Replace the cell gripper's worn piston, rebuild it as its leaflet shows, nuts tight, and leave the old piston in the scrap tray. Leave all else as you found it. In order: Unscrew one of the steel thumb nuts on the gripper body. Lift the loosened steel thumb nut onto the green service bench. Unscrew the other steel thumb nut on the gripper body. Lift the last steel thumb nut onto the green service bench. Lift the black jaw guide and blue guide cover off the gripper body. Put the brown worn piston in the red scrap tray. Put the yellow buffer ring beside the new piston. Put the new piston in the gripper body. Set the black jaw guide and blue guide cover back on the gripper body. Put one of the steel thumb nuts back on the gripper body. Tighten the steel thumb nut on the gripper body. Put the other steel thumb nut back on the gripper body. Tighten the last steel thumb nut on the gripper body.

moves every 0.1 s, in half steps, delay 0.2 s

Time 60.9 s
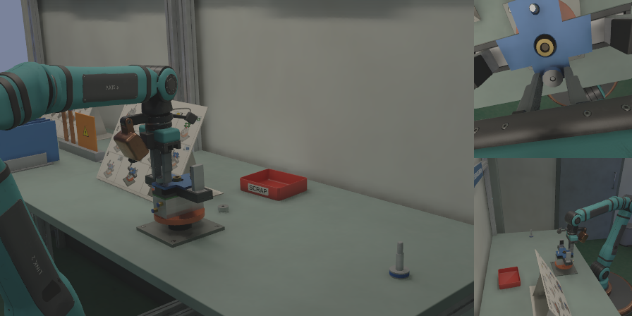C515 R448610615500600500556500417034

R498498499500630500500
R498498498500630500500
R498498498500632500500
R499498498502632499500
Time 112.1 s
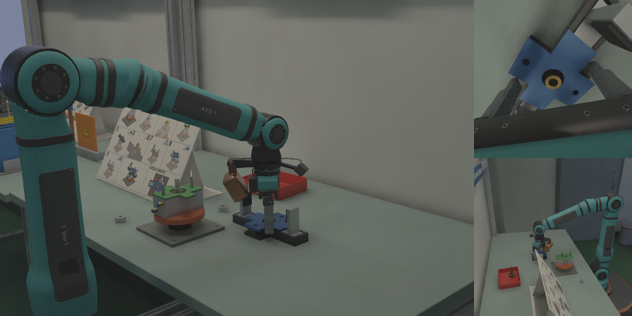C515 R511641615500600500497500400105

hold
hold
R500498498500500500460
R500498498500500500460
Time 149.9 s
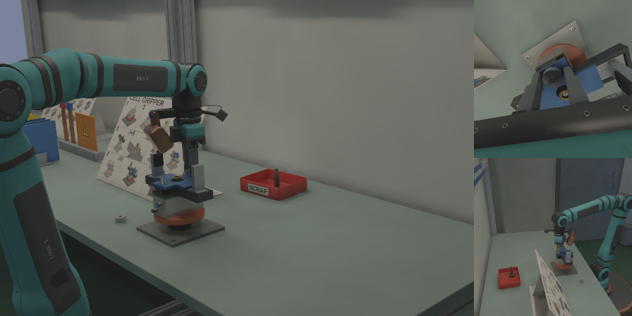C515 R464610629500600500540501408032

R499498497498508499500
R499498497498546499500
R499498497500588500500
R499498497500618500500
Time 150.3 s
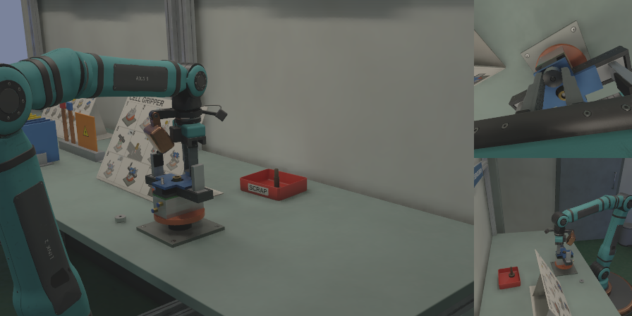C515 R464610629500600500541500409027

R498498498500628500500
R498498498500630500500
R498498498500632500500
R499498498500632500500
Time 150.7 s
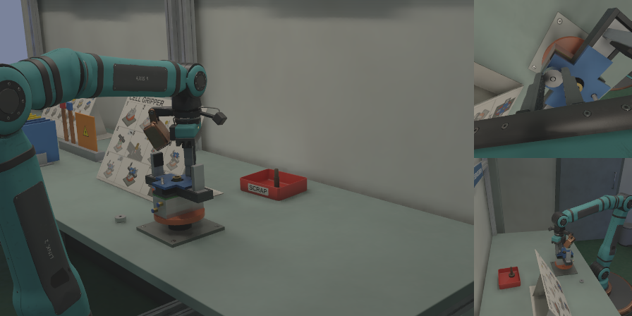C515 R464610629500600500490500400027

R499498498500632500500
R499498499500630500500
R498498499500630500500
R498498499500630500500
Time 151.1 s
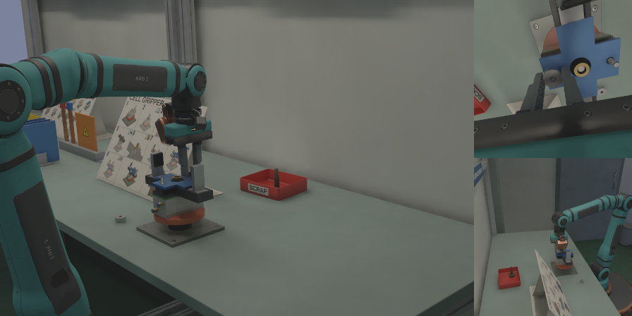C515 R464610629500600500421500438027

R498498500500632500500
R500498498500632500500
R500498498500632500500
R499498498500632500500
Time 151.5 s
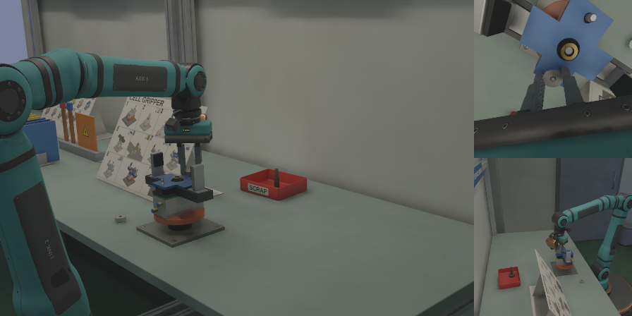C515 R464610629500600500403500523027

R499498498500630500500
R499498499500630500500
R500498500500630500500
R501498498500632500500
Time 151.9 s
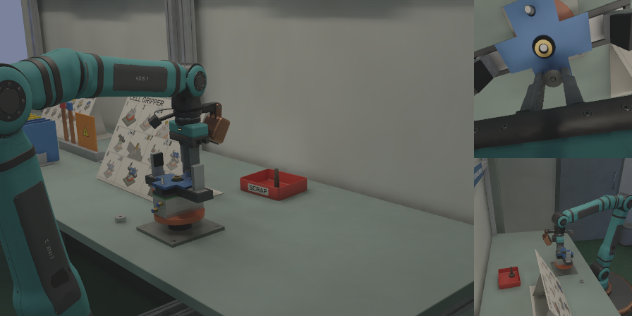C515 R464610629500600500450500586027

R500498498500632500500
R500498498500632500500
R499498498500632500500
R499498498500632500500
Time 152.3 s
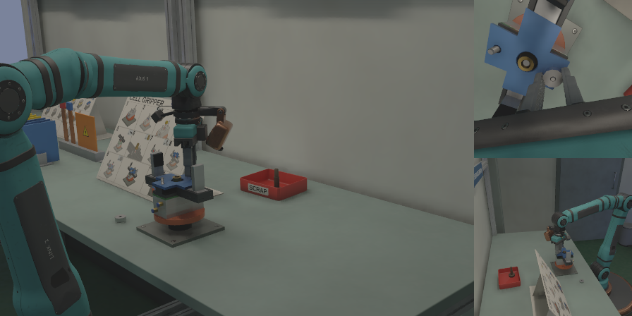C515 R464610629500600500527500596027

R499498498500630500500
R500498497500630500500
R499498497500630500500
R499498498500630500500
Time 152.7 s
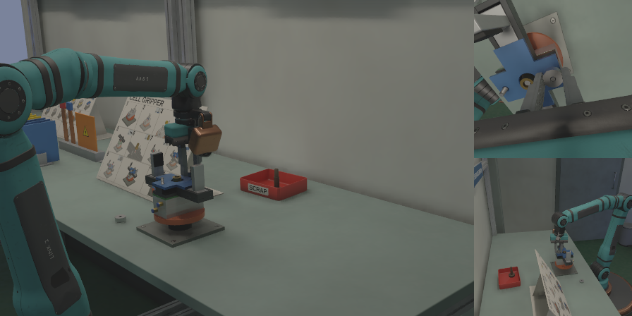C515 R464610629500600500588500547027

R500498498500600500500
R500498498500556500500
hold
hold
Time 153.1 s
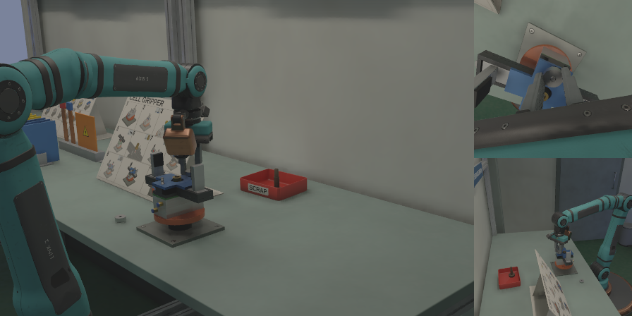C515 R464610629500600500598500480027

hold
R499498498500500500510
R499498498500500500507
hold
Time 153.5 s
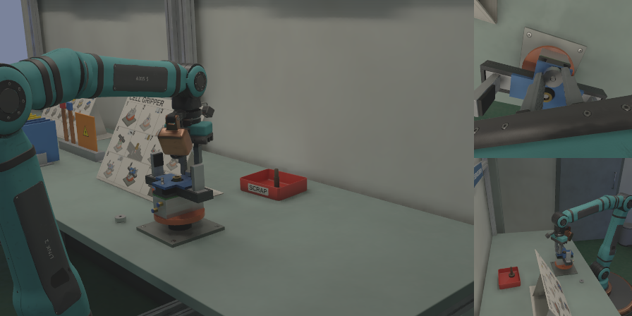C515 R464610629500600500594500465027

R497498499500468500500
R497498499500422500500
R499498498500386500500
R500498498500370500500
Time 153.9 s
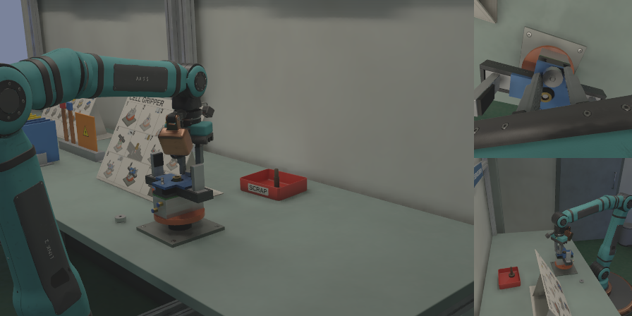C515 R464610629500600500595500469034

R500498498500366500500
R498498500500364500500
R498498499501366498500
R498498499501366498500
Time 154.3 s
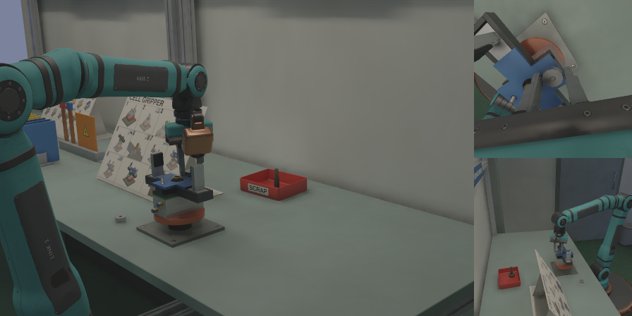C515 R464610629500600500595500532034

R497498497501366499500
R499498498500366500500
R499498498500366500500
R500498498500364500500
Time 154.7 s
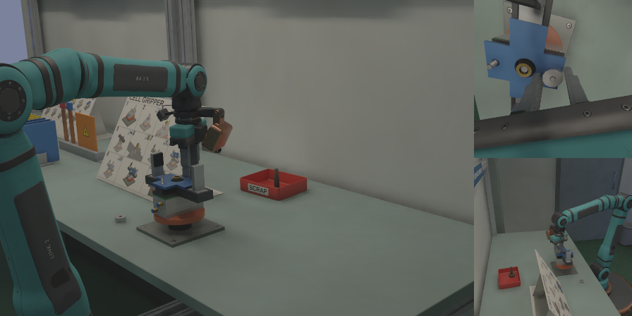C515 R464610629500600500531500595034

R498498498500364500500
R499498497500366500500
R498498499500366500500
R498498499502366501500
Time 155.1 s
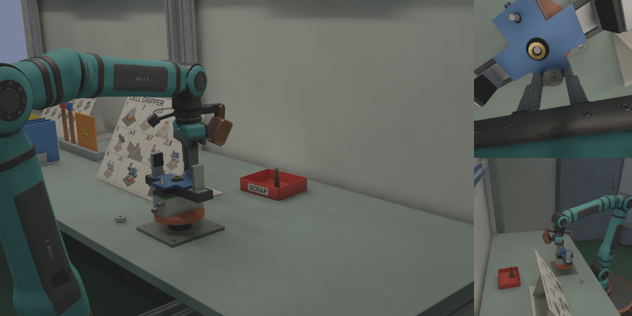C515 R464610629500600500451500587034

R499498498501366502500
R499498498500366500500
R500498498500368500500
R500498498500400500500
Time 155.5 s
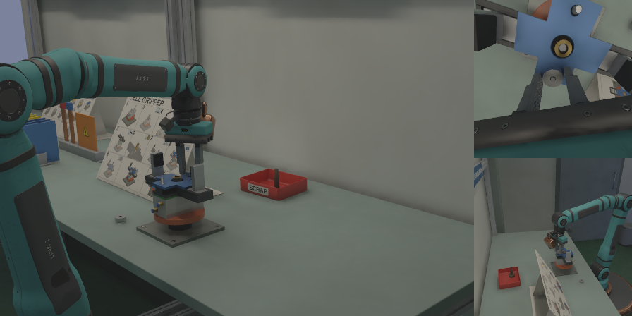C515 R464610629500600500403500523034

R498498498500442500466
R498498499
hold
hold
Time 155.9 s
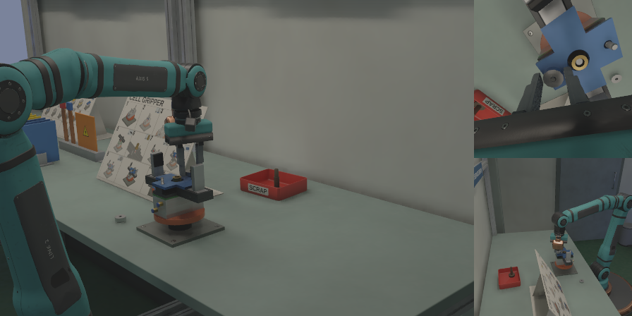C515 R464610629500600500408500461028

R498498499500504500500
R498498499500536500500
R498498499500578500500
R498498499500612500500
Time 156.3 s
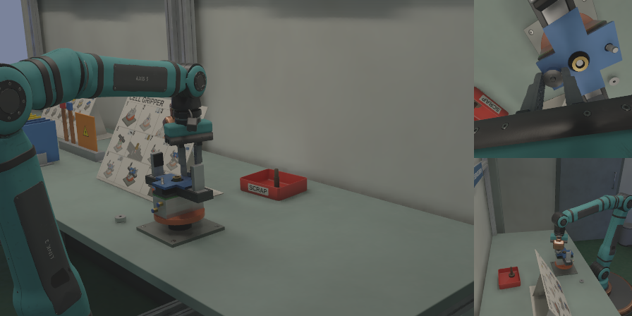C515 R464610629500600500409500459027

R498498500500626500500
R500498500502630500500
R500498500502630500500
R500498500500630500500
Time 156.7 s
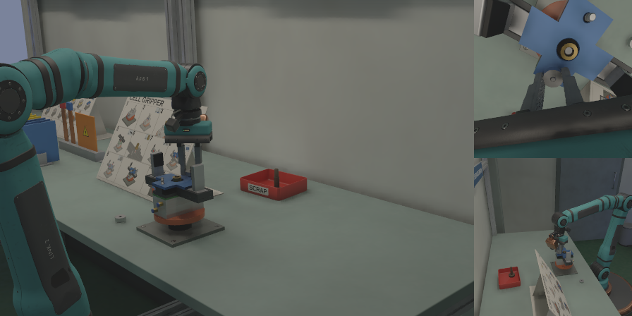C515 R464610629500600500403500524027

R500498500500630500500
R500498500500630500500
R500498500500630500500
R500498500501630498500
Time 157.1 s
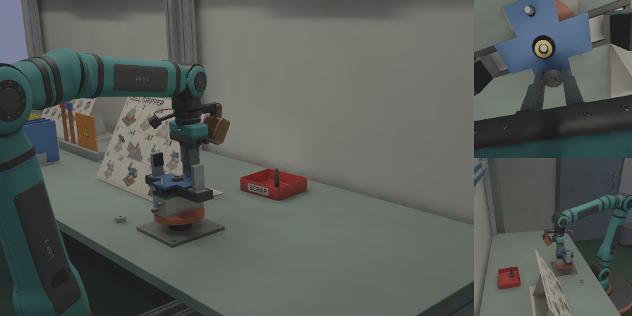C515 R464610629500600500450500587027

R500498498500630498500
R500498498500630500500
R500498498500628500500
R499498498500612500500
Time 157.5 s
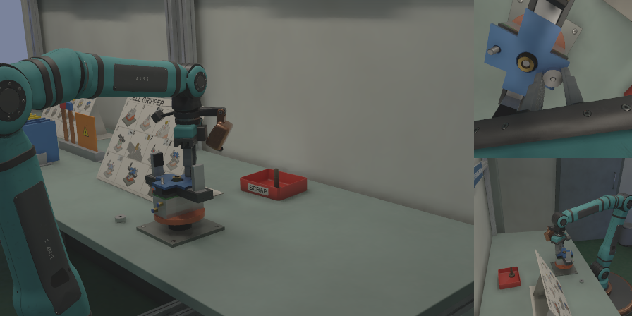C515 R464610629500600500527500596027

R501498497499590498500
R500498497499572499500
R500498497500566500500
R499498497500564500500
